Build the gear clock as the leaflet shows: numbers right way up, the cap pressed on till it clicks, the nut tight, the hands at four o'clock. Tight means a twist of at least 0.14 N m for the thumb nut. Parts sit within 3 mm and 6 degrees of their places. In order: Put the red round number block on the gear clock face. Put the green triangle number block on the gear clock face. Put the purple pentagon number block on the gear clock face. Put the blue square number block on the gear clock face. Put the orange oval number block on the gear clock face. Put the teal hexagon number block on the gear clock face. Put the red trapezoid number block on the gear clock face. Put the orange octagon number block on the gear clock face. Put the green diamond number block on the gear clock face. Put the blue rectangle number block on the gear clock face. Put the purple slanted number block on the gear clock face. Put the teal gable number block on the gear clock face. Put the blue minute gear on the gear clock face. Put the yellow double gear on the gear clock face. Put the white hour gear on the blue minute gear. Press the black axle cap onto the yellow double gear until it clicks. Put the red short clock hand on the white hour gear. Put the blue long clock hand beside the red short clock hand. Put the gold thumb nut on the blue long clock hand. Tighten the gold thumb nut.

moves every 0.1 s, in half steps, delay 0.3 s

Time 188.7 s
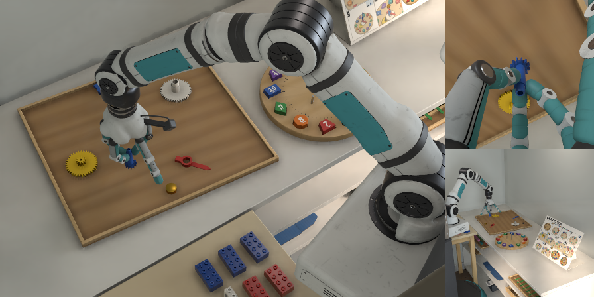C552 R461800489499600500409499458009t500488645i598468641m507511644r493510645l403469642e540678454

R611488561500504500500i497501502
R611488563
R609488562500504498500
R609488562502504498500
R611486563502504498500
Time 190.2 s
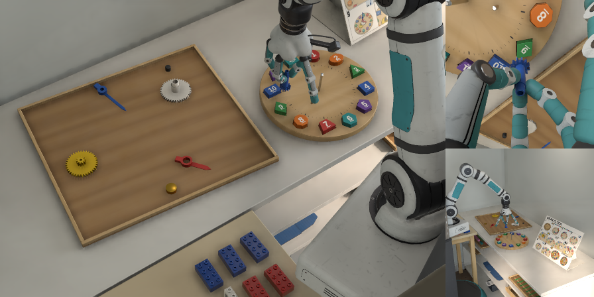C552 R554790543499600500405499468009t500488645i593470644m508511644r493510645l404469642e581665467

R541514522
R517510511
hold
R502498498
hold
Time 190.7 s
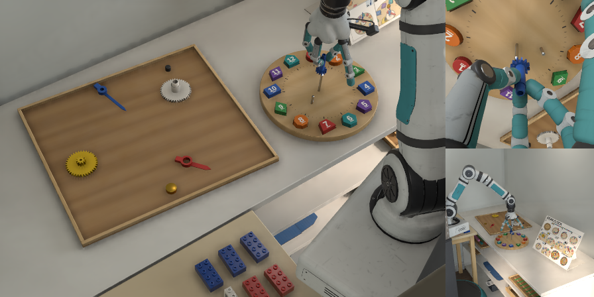C552 R570792552500600499405499469009t500488645i592470644m508511644r493510645l404469642e586667473

hold
hold
R498498496
hold
hold
hold
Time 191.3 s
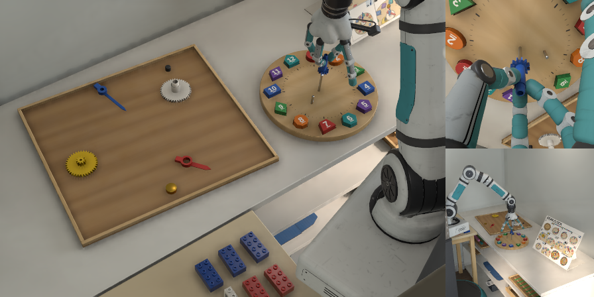C552 R570792552500600500405500469009t500488645i592470644m508511644r493510645l404469642e585667473

R500500498
R502502500502498500500
R502504500
R502508498
R500510498500500502500
R500508498
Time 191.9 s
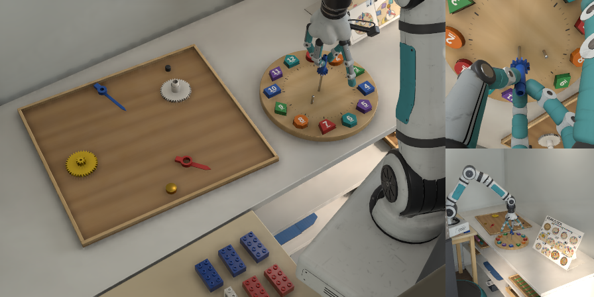C552 R570793552500600500405500468009t500488645i592470644m508511644r493510645l404469642e585667473

R502508498
R502510498
R502510498
R500510498
R500514498
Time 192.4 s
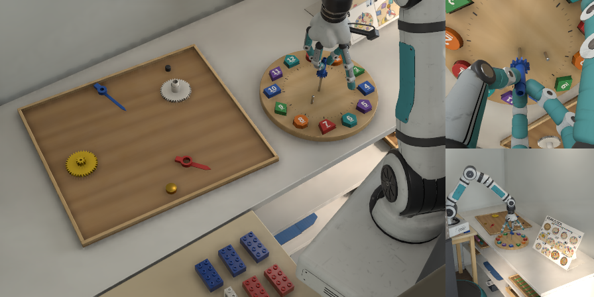C552 R570796552499600500405499468009t500488645i592470644m507511644r493510645l404469642e585668474

R502496500t500507496r503496498
hold
hold
hold
hold
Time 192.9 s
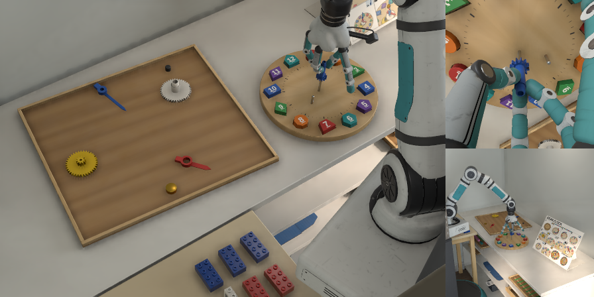C552 R570796552499600500405499468009t500488645i592470644m507511644r493510645l404469642e585668475

hold
R500498496
Rr503494496
R500500496
R502500498
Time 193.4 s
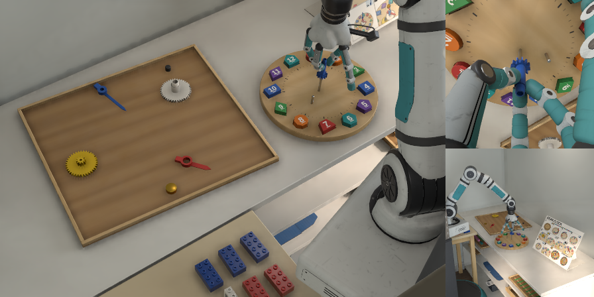C552 R570796552499600500405499468009t500488645i592470644m507511644r493510645l404469642e585668475

hold
R504498500
R502498502
R498498502
hold
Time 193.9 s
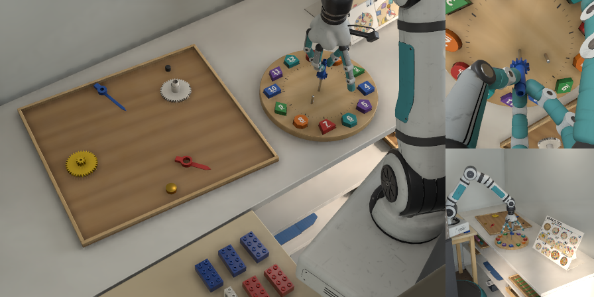C552 R570796552499600500405499468009t500488645i592470644m507511644r493510645l404469642e585668475

R498500496
R500500494
R502498494
R504498496
R502500498r503495497
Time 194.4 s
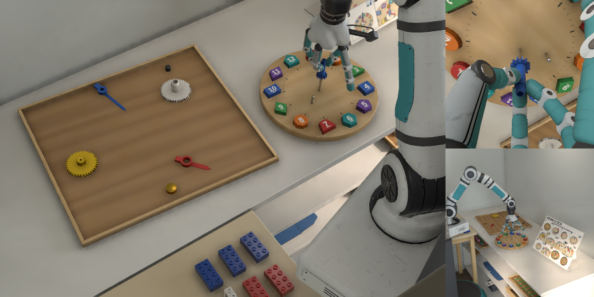C552 R569796552499600500405499468009t500488645i592470644m507511644r493510645l404469642e585668475

R502502500
R500506500
R500508500
R500510500
R502510498
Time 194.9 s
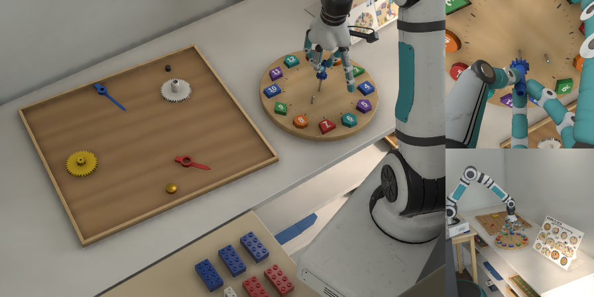C552 R570797552499600500405499468009t500488645i592470644m507511644r493510645l404469642e585669475

R502508498
R502508498
R500510498
R500510498
R502510498
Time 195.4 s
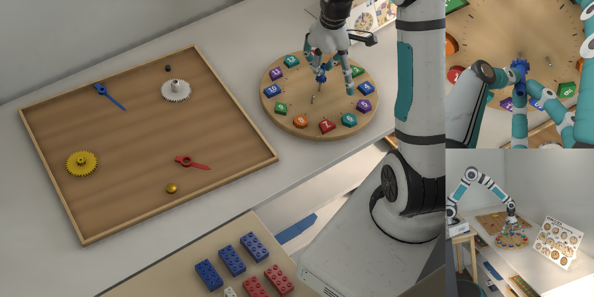C552 R570801552499600500405499468009t500488645i592470644m507511644r493510645l404469642e585670477

R502508498
R500508498
R500510498
R502510498
R502510498
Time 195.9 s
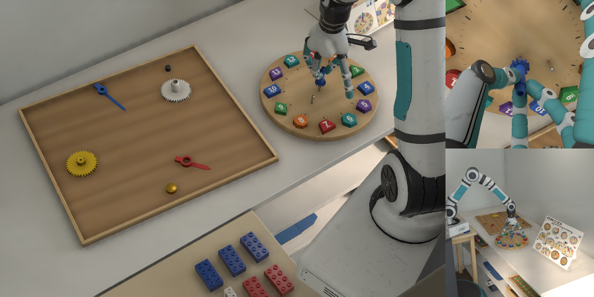C552 R570804552499600500405499468009t500488645i592470644m507511644r493510645l404469642e584671479

R500510498
R500508498
R502508498
R502510498
R500510498
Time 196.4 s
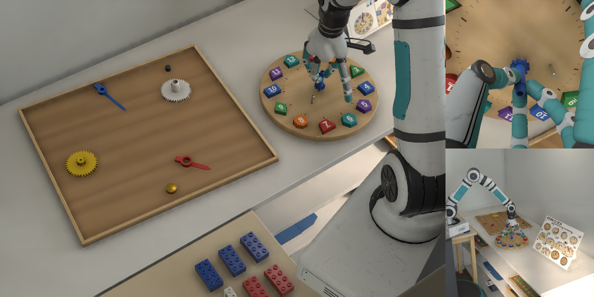C552 R570807552499600500405499468009t500488645i592470644m507511644r493510645l404469642e584672480

R500508498
R500508498
hold
hold
R502498498
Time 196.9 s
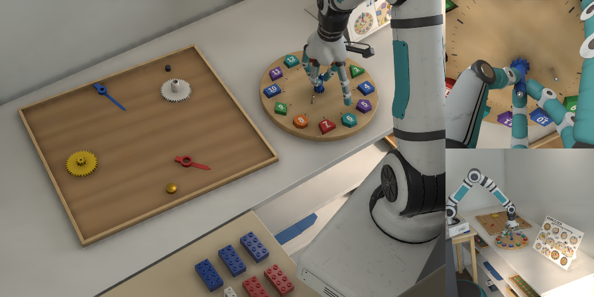C552 R570810552499600500405499468009t500488645i592470644m507510644r493510645l404469642e584674482

hold
Rt500506497m498497498r503497498
Rt500502499m499499499r501499499
Rt500499500m500501500r499500500
Rr499500500
Rt500499500m501500500r499501500
Rt500499500m501501500
Rt500498500m502502500r499502500
hold
Rt500497500i507498496r498502500l495498496
Rt500497501i512496492m501502501r498503501l491497493
Rt500497501i515495489m502502501r498503501l490497492
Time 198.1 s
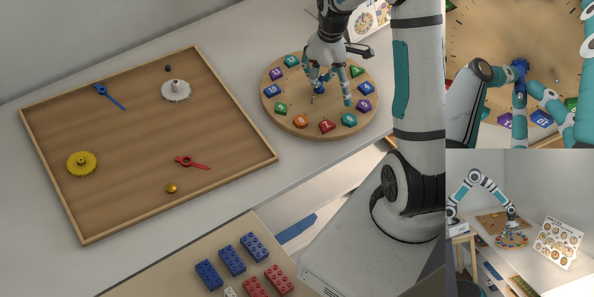C552 R570810552499600500405499468016t500484645i592470644m509513645r491513645l404469642e584674482

Rt500497501i512497491m502502501l489496491
Ri509497493m501502501
Ri506498495m501501501l495498496
Rl497499497
R500492498i501500499
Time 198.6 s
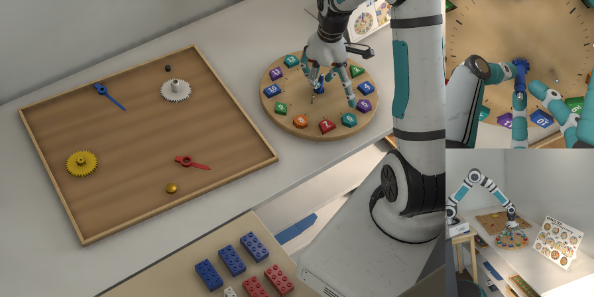C552 R570810552499600500405499468023t500480646i609465632m511515646r489515646l391464632e584674482

R500468498i503499498
R500446498
R492440494i502500498l499500500
R475448489500502500500i501500499
R441468477500506500500
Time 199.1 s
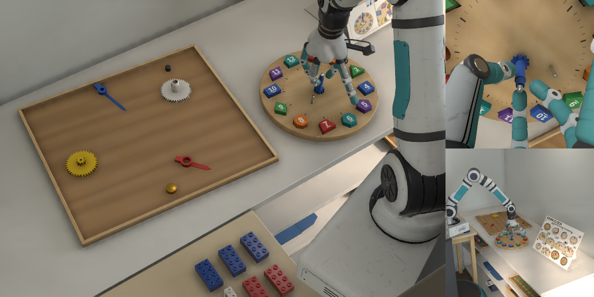C552 R569802552499600501405499468024t500480646i612463629m512516646r489516646l388463629e584671479

R410484465498508500500
R390494456498508500500
R385498453500510500500
R383502453500512500500
R383502453500512502500
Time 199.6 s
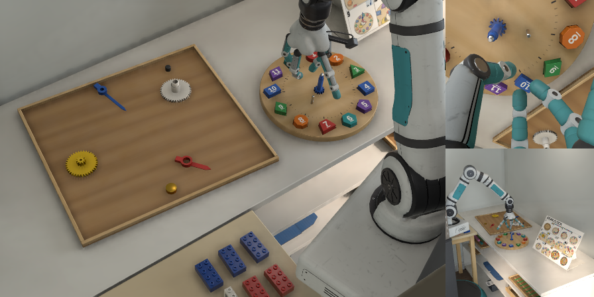C552 R551796544500600500404500473024t500480646i613464629m512516646r489516646l387463629e578667471

R383502453500512502500
R383502453500514502500
R383502453500514502500
R383502453500514502500
R385502453498514502500
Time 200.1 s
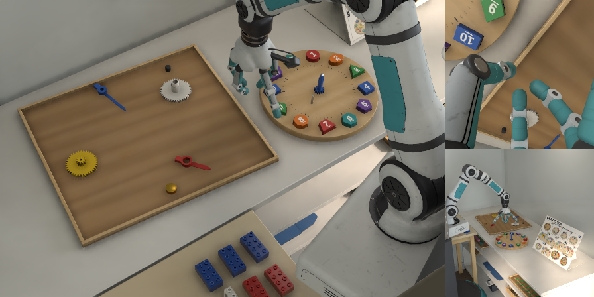C552 R518797531500600501401500486024t500480646i613464629m512516646r489516646l387463629e565669468

R385502453498514502500
R382502455500514502500
R382502455500514502500
R384500455500514502500
R384500455500514502500
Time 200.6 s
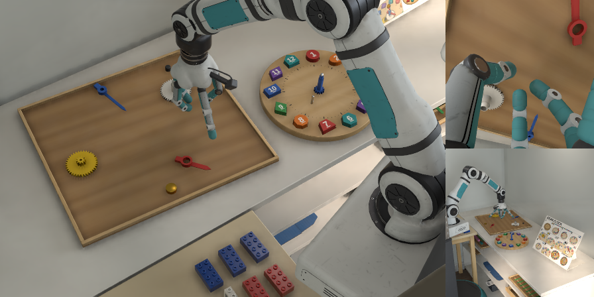C552 R485798518500600500400500499024t500480646i613464629m512516646r489516646l387463629e549676465

R385502453500512502500
R385502453500512502500
R384504455500512502500
R386508455500512502500
R396516458500510502500
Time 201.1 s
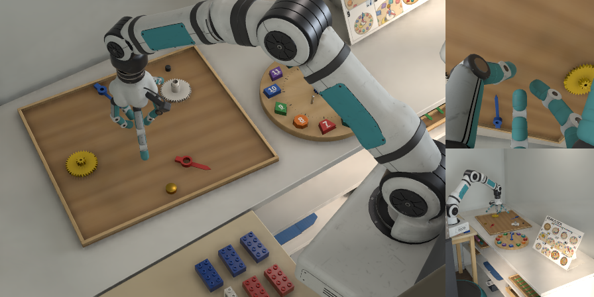C552 R452799505500600500401500512024t500480646i613464629m512516646r489516646l387463629e532690462

R408524465500508502500
R437534476
R467540488500502502500
R488526495500502502500
hold
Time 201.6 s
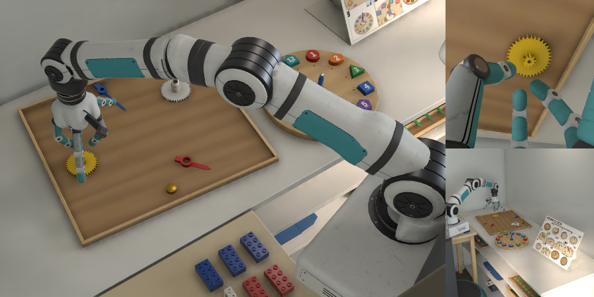C552 R425805495501600500402501521024t500480646i613464629m512516646r489516646l387463629e516714459

hold
hold
hold
hold
hold
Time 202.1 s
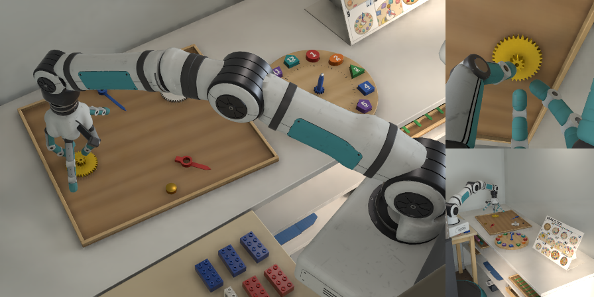C552 R423809494500600500402500521024t500480646i613464629m512516646r489516646l387463629e515717459

R504496502
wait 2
R504498500
hold
R504502500500496500500t500498500m501501500r499502500
R506510500500490500500
R506520500500486500500
R506528500500484500500
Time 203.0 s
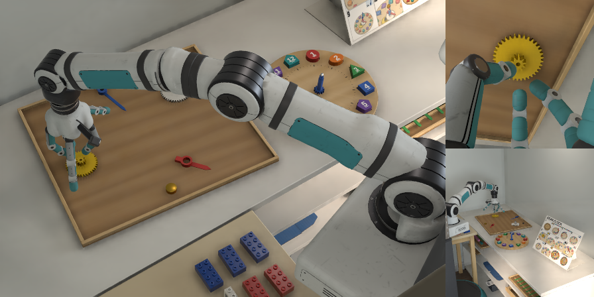C552 R424809495500600500402500520024t500480646i613464629m512516646r488516646l387463629e515717459

R506532498500484500500
R506530498500486500500
R504522500500490502500
R502514500500494502500
R504508500
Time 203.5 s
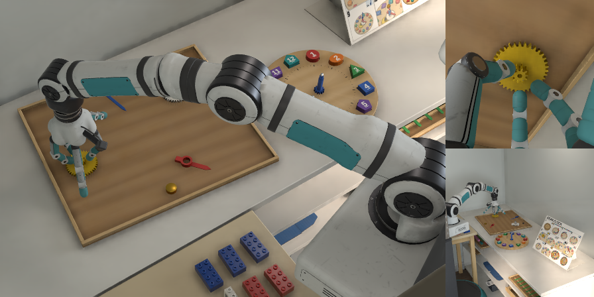C552 R425818494500600500400500505027t500478646i613464629m513517646r488517646l387463629e514720459

hold
hold
R502498500m500501500
Rr500500501
hold
Rt500502500m499498500r501498500
